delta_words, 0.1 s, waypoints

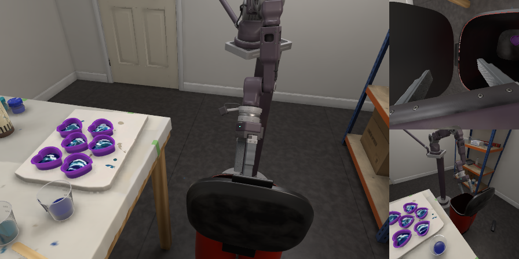R 144 554 561, -13 80 -59, -7 59 80, 98. Camera 1331, 0 58 81, 100 0 0

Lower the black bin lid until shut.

R left 3 up 31 near 13 tipnear 5 cw 3 tipright 1
